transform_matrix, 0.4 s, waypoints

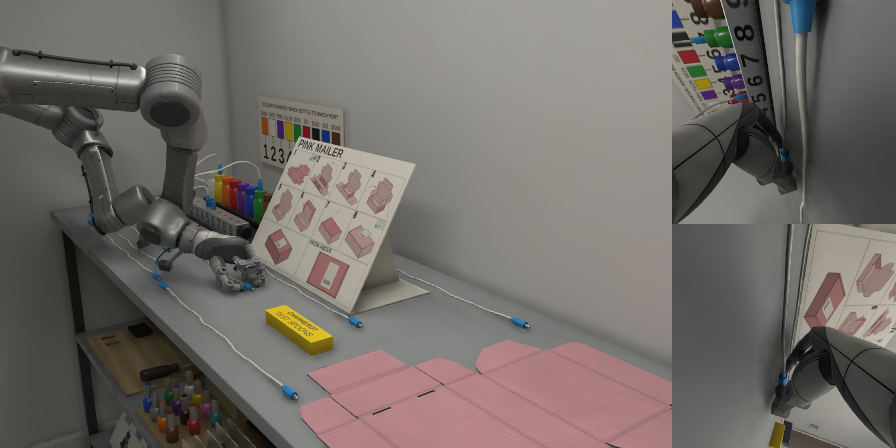R 587 -364 856, 6 -86 -51, 100 6 1, 10, tips 17 32 122, 18 70 123, 7 47 80, -11 43 71. L 591 157 856, 1 86 -51, -100 1 -1, 11, tips 16 -31 122, 18 -70 124, 7 -47 80, -11 -43 71. Base. Camera 27 -1536 1361, 53 80 -28, 83 -55 -1
right matrix: -0.028 0.998 0.058 0.587 0.509 0.064 -0.858 -0.364 -0.860 0.005 -0.510 0.856; gripper: 0.010; thumb: 0.017 0.032 0.122; index: 0.018 0.070 0.123; middle: 0.007 0.047 0.080; ring: -0.011 0.043 0.071
left matrix: -0.002 -1.000 0.015 0.591 -0.505 0.014 0.863 0.157 -0.863 -0.006 -0.505 0.856; gripper: 0.011; thumb: 0.016 -0.031 0.122; index: 0.018 -0.070 0.124; middle: 0.007 -0.047 0.080; ring: -0.011 -0.043 0.071
base: 0.000 0.000 0.000

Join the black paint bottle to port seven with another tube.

right matrix: -0.029 0.998 0.059 0.586 0.509 0.066 -0.858 -0.363 -0.860 0.005 -0.510 0.851; gripper: 0.006; thumb: 0.017 0.036 0.121; index: 0.018 0.066 0.122; middle: 0.007 0.047 0.079; ring: -0.011 0.044 0.070
left matrix: -0.007 -1.000 0.012 0.590 -0.512 0.014 0.859 0.158 -0.859 0.000 -0.512 0.851; thumb: 0.017 -0.031 0.122; middle: 0.006 -0.047 0.080
